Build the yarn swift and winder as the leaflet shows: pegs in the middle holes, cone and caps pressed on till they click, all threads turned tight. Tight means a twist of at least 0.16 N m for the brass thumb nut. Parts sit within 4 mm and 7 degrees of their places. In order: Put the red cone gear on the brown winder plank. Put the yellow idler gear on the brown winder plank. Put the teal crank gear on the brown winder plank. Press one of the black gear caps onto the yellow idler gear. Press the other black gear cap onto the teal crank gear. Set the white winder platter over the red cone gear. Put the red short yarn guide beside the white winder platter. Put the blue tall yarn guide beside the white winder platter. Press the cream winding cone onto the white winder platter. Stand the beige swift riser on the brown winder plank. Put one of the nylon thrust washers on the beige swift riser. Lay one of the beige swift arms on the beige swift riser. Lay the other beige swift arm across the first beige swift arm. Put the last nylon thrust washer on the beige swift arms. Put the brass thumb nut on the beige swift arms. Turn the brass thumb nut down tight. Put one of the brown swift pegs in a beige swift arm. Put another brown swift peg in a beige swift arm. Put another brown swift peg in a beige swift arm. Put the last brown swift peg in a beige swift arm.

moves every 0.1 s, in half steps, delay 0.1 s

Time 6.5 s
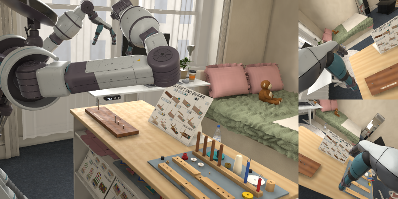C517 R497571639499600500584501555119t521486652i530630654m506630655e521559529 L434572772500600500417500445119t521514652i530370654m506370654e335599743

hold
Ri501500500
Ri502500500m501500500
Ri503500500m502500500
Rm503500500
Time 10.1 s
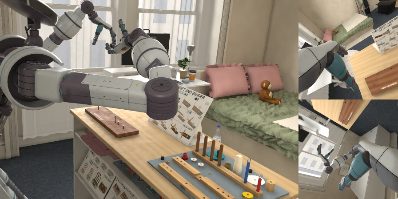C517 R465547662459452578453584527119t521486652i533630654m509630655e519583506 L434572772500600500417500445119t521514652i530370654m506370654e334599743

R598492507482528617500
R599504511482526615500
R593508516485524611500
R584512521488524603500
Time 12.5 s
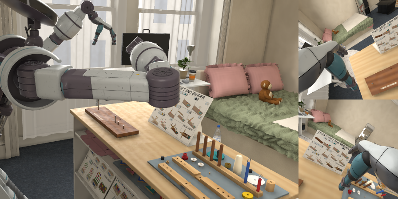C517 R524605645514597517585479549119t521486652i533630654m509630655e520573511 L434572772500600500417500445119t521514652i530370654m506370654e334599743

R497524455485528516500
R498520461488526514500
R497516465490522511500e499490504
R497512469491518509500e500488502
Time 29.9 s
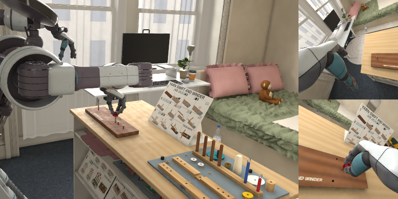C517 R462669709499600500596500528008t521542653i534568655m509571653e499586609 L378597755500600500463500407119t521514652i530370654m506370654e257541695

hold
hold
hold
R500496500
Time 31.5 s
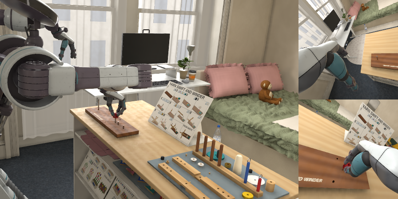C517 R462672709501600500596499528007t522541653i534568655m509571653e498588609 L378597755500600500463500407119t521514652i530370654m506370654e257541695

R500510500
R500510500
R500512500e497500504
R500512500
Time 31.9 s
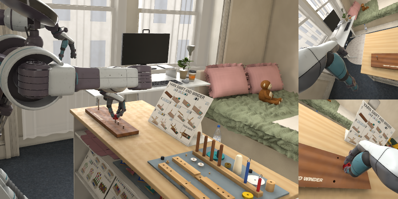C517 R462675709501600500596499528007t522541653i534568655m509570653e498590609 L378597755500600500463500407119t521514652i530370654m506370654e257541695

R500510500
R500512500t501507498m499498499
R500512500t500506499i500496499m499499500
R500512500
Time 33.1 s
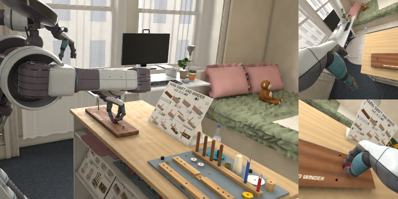C517 R462681709501600500596499528008t521541653i534568655m508571653e497593610 L378597755500600500463500407119t521514652i530370654m506370654e257541695

Rt500499500i500499500m500499500
Ri500501500m500501500
hold
Rt500499500i500502500m500502500
Ri500502500m500502500
Rt500497500i500504500m500504500
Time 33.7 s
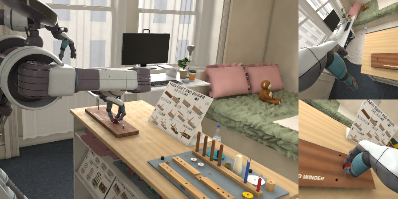C517 R462681709501600500596499528011t521539653i534569655m508572653e497593610 L378597755500600500463500407119t521514652i530370654m506370654e257541695

Ri500504500m500504500
hold
Rt501500500i500501500m500502501
Rt500501500i500499500
Rt500502500i500499500
hold
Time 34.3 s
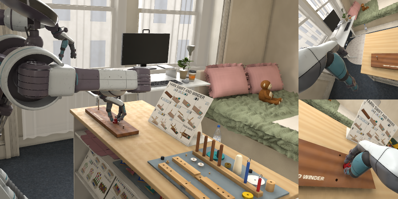C517 R462681709501600500596499528016t521538653i534572655m508576653e497593610 L378597755500600500463500407119t521514652i530370654m506370654e257541695

Rt500501500
hold
R502498500t500498500i500504500m500504501
R502492500i500507500m500506501
R502478498
R500460498t500496500i500507500m501505500e504472499
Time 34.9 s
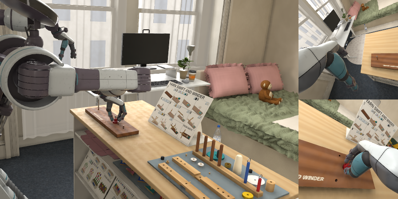C517 R462680709501600500596499528021t521537653i534577655m508581654e497593610 L378597755500600500463500407119t521514652i530370654m506370654e257541695

R510454487500504500500t500493500i500508500m501507500e509466491
R523456471500508500500t500490500i500510500m501509500
R542470452500512500500t500489500i500511500m500510500
R561488433500518500500e540490441
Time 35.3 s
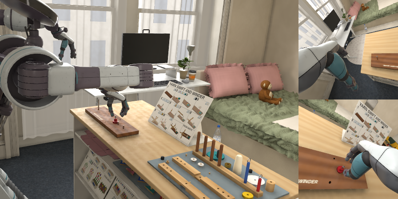C517 R466671705502600501597498524039t521529653i534587655m509589654e500587607 L377597755500600500463500407119t521514652i530370654m506370654e257541695

R573500418500522502500m500502500e543494430
R576502413498522502500e545496422
R576504413498522500500e541500421
R576504413498522500500e539500417
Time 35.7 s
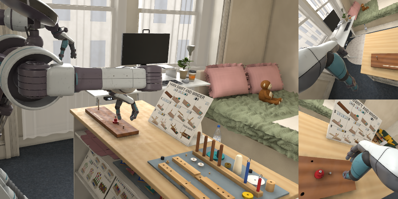C517 R481670688501600501600499510050t521523653i534593655m509593654e509586592 L378597755500600500463500407119t521514652i530370654m506370654e257541695

R576504413500522500500e535498416
R578504413500522500500e531498418
R578504415498524500500e527498417
R576506413498524502500e523498417
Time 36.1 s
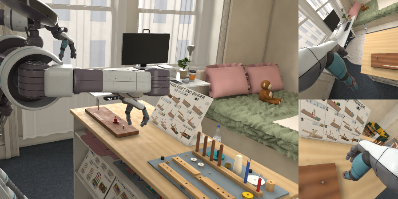C517 R497671670501600501600499493050t521523653i534593655m509593654e517585574 L378597755500600500463500407119t521514652i530370654m506370654e257541695

R576504413498522500500e519496416
R576504413498522500500e518498414
R576504413500522500500e513498415
R576506413500522500500e511498417
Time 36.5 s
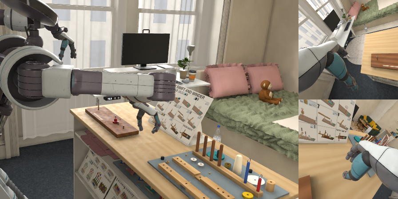C517 R514672652501600500597499477050t521523653i534593655m509593654e521585556 L378597755500600500463500407119t521514652i530370654m506370654e257541695

R578504413500522500500e507496418
R576504413498524500500e504498420
R576502413498524500500e500498423
R576504413500522500500e498498425
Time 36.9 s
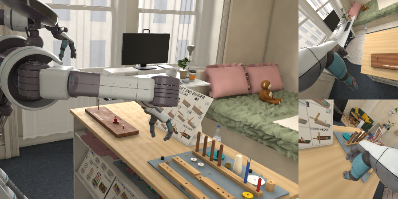C517 R530673633501600500592500461050t521523653i534593655m509593654e523584538 L378597755500600500463500407119t521514652i530370654m506370654e257541695

R576504413500522500500e495496426
R576506413500522500500e493500430
R576502413500522500500e492498436
R576504413500522500500e491498440
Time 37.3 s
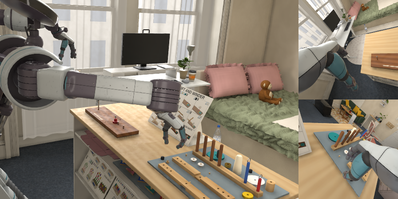C517 R546674615500600500585500447050t521523653i534593655m509593654e522584522 L378597755500600500463500407119t521514652i530370654m506370654e257541695

R576506413500522500500e490500446
R578502413500524498500e488500448
R576502413498524498500e488502449
R576504413498522500500e489502456
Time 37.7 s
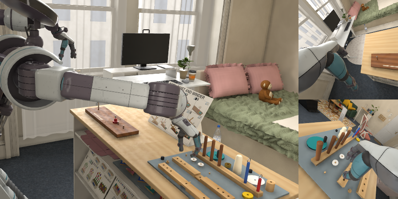C517 R563674597500600500574500433050t521523653i534593655m509593654e520584510 L378597755500600500463500407119t521514652i530370654m506370654e257541695

R576504413500522500500e490500462
R576502413500522500500e491500468
R576504413500522498500e490502470
R576504415500522498500e493504479
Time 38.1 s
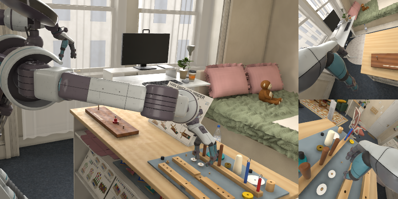C517 R579675578499600500562501422050t521523653i534593655m509593654e518584501 L378597755500600500463500407119t521514652i530370654m506370654e257541695

R576502413500522498500e495504483
R576504413498522500500e496504489
R576504413498522500500e499506496
R576502415500522498500e500506500
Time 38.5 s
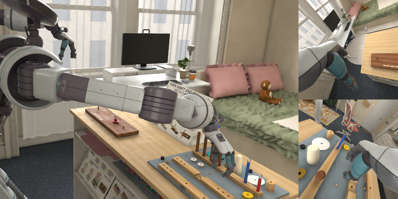C517 R596676560499600500549500413050t521523653i534593655m509593654e517585497 L378597755500600500463500407119t521514652i530370654m506370654e257541695

R576502415500522498500e503508507
R576504417500522498500e506510515
R564512425498520498500e507514521
R551516443498516498500e506514523
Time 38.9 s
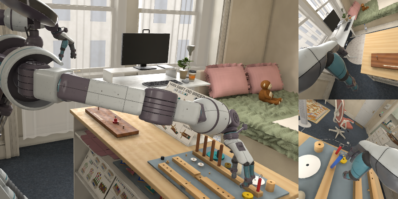C517 R612678542499600501534501406050t521523653i534593655m509593654e517587499 L378597755500600500463500407119t521514652i530370654m506370654e257541695

R534520463498510498500
R517522482
R507514497
hold
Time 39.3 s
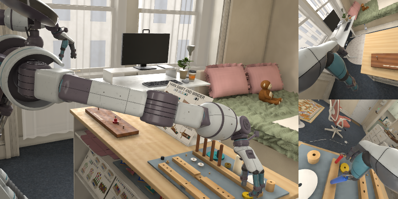C517 R618681535499600500528500404050t521523653i534593655m509593654e518590503 L378597755500600500463500407119t521514652i530370654m506370654e257541695

hold
R500500500
hold
hold
hold
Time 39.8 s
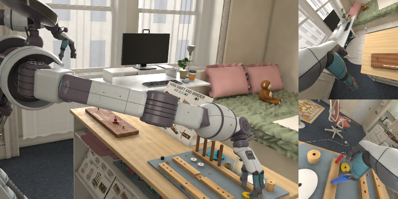C517 R618682535500600500528500404050t521523653i534593655m509593654e518590503 L378597755500600500463500407119t521514652i530370654m506370654e257541695

R500502500
R500506500
R500514500
R500520500
R500524500
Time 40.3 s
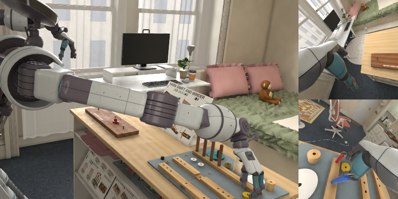C517 R618683535500600500528500404050t521523653i534593655m509593654e518591503 L378597755500600500463500407119t521514652i530370654m506370654e257541695

R500522500
R500514500
hold
hold
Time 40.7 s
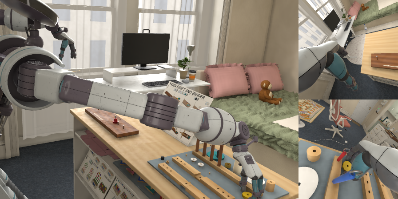C517 R618687535500600500528500404050t521523653i534593655m509593654e518593504 L378597755500600500463500407119t521514652i530370654m506370654e257541695

Rt501505500i500496500m500497500
Rt500506500i500494500m500495500
hold
Rt501506500i500494500m500495501
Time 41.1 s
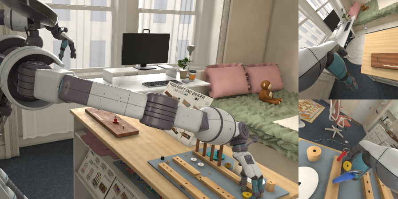C517 R618687535500600500528500404045t521524654i534590655m509590654e518593504 L377597755500600500463500407119t521514652i530370654m506370654e257541695

Rt501506500i500494500m500496501
Rt501506500i499494500m500495500
Rt500507499i499494499m500494499
Rt500502499i500499499m500494499
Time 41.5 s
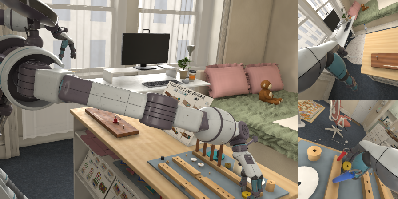C517 R618687535500600500528500404037t521527654i534584655m509585655e518593504 L377597755500600500463500407119t521514652i530370654m506370654e257541695

Rt501507498i500497499m500499499
Rt501509498m500499499
R500502500
hold
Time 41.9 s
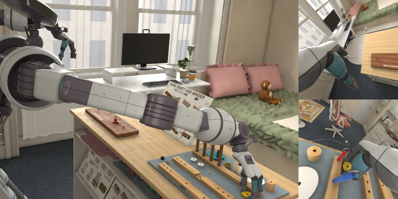C517 R618687535500600500528500404036t521527653i534582655m509584654e518593504 L378597755500600500463500407119t521514652i530370654m506370654e257541695

hold
R500500498500500500500
R500496498
R500486498
R500472502
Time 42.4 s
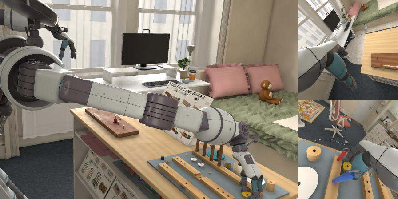C517 R618687535500600500528500404035t521528653i534583655m509584655e518593504 L378597755500600500463500407119t521514652i530370654m506370654e257541695

R493458509500498500500
R480454521500494500500
R461464542500490500500
R446478562500484500500e495480479
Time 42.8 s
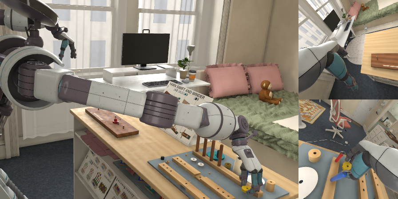C517 R617681536500600500529500404035t521528653i534583655m509584655e518589501 L378597755500600500463500407119t521514652i530370654m506370654e257541695

R433490577500480502500e495482483
R426496584500478502500e496488487
R422498587500476502500e499492496
R422500587500476502500e500494500
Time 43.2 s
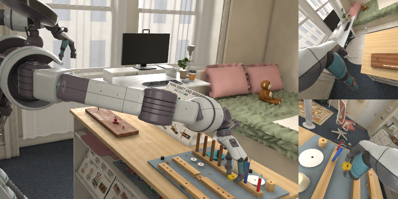C517 R603676552501600500543500410035t521528653i534583655m509584655e516586497 L378597755500600500463500407119t521514652i530370654m506370654e257541695

R423496589502476502500e503494507
R422500587502476502500e504498511
R423496589500476502500e505496517
R423496589500476502500e508498526
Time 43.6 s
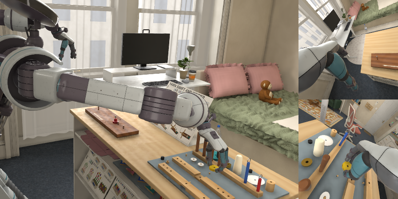C517 R586675570501600500558500418035t521528653i534583655m509584655e517585497 L378597755500600500463500407119t521514652i530370654m506370654e257541695

R421500589500478502500e510500530
R424498587502478502500e511498534
R424498587500476502500e511500536
R424496587500476502500e511500544
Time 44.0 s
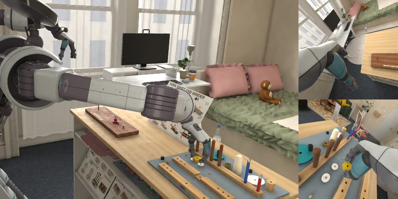C517 R570675589500600500571500429035t521528653i534583655m509584655e519584504 L378597755500600500463500407119t521514652i530370654m506370654e257541695

R422496587500476502500e511500546
R422498587502478502500e512500552
R424498587502478500500e511502558
R424496587500476500500e510502562
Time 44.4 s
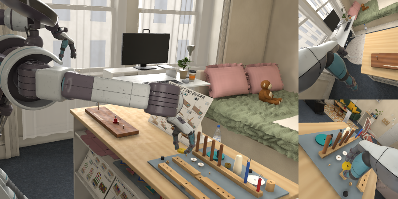C517 R553674607500600500582500443035t521528653i534583655m509584655e521585514 L378597755500600500463500407119t521514652i530370654m506370654e257541695

R424496587500476502500e508502566
R424498587500476502500e507502570
R424496587500476500500e505500574
R422498587500476500500e502506575
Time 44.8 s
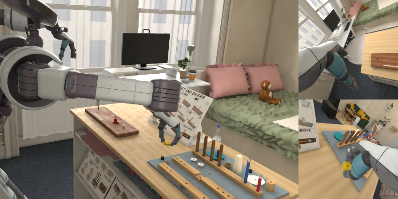C517 R537673625500600500591500458035t521528653i534583655m509584655e523585528 L378597755500600500463500407119t521514652i530370654m506370654e257541695

R424496587502478500500e500502577
R424498587502478502500e498502581
R424498587500476502500e495502582
R424496587500476500500e491502584
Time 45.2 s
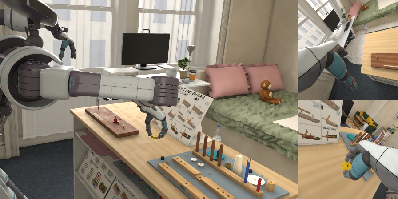C517 R520673643500600500596500473035t521528653i534583655m509584655e523585545 L378597755500600500463500407119t521514652i530370654m506370654e257541695

R422496587500476500500e487502585
R422496587502476500500e482502586
R422498587502476500500e481504584
R424498587502478500500e479504584
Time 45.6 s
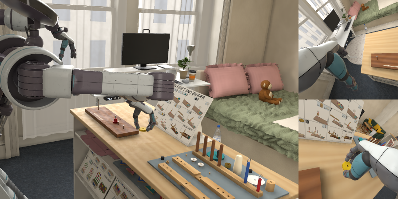C517 R504672662500600500600500491035t521528653i534583655m509584655e520586563 L378597755500600500463500407119t521514652i530370654m506370654e257541695

R424496587500478500500e475502583
R424496585500476500500e471502582
R424496585502476500500e468502578
R427500582502478502500e466504574
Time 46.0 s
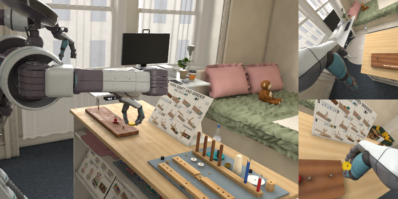C517 R487671680500600500600500508035t521528653i534583655m509584655e514586581 L378597755500600500463500407119t521514652i530370654m506370654e257541695

R434502573502480502500e467504566
R444506562500482500500e471506556
R458506548500486500500e475506545
R468504537502490500500e481506531
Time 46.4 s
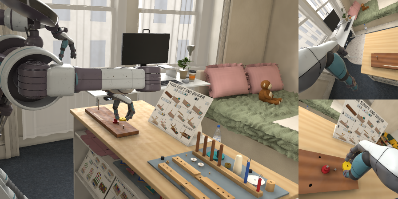C517 R473672695500600499597501522035t521528653i534583655m509584655e507587596 L378598755500600500463500407119t521514652i530370654m506370654e257541695

R480510523502494500500e487508518
R488516512
R495516505
R498516502
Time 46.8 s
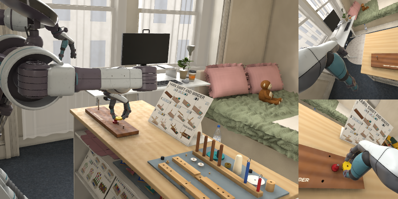C517 R468674701500600499596501527035t521528653i534583655m509584655e504589601 L378597755500600500463500407119t521514652i530370654m506370654e257541695

R500510500
hold
hold
hold
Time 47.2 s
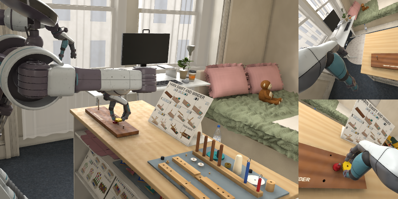C517 R468676701499600500596501527035t521528653i534583655m509584655e503590601 L378597755500600500463500407119t521514652i530370654m506370654e257541695

hold
hold
Rt500507499i499496499m500497499
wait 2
R500502500
R498506500
R498508498
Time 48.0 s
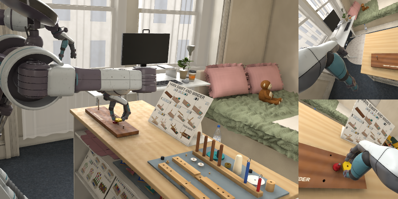C517 R468676701499600500596501527035t521528653i534583655m509584654e503590601 L378597755500600500463500407119t521514652i530370654m506370654e257541695

R498508500
R500508500
R500508500
R500510500
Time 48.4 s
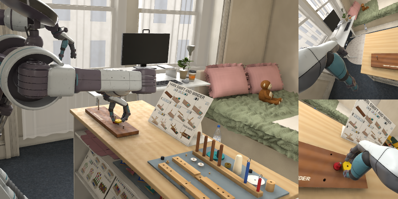C517 R468678701499600500596501527035t521528653i534583655m509584654e503591601 L378597755500600500463500407119t521514652i530370654m506370654e257541695

R500510500
R500512500
R500510500
R500510500
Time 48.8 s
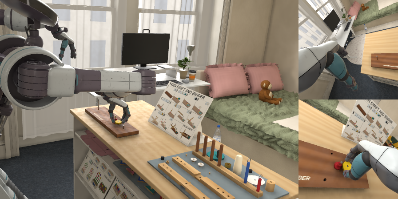C517 R468680701499600500596501527035t521528653i534583655m509584654e503593601 L378597755500600500463500407119t521514652i530370654m506370654e257541695

R500510500e500498502
R500512500
R500510500
R500506500
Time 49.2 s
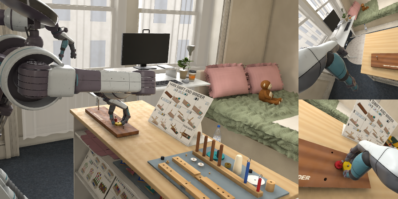C517 R468683701499600500596501527035t521528653i534583655m509584654e503593602 L378597755500600500463500407119t521514652i530370654m506370654e257541695

R500504500
R500500500
hold
hold
hold
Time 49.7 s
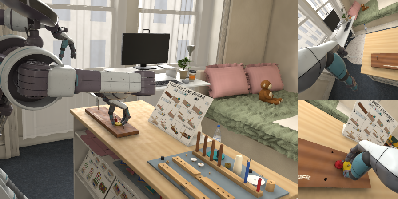C517 R468683701499600500596501527035t521528653i534583655m509584654e503594602 L378597755500600500463500407119t521514652i530370654m506370654e257541695

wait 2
Rt501503500i500498500m500498500
Rt499500500i500499500m500499500
Rt500499500i500501500m500501500
hold
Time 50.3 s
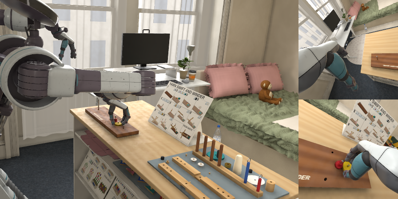C517 R468683701499600500596501527036t521527653i534583655m509584655e503594602 L378597755500600500463500407119t521514652i530370654m506370654e257541695

Rt500499500i500502500m500502500
Rt500499500
Rt500496500i500504500m500504500
Rt500495500i500503500
hold
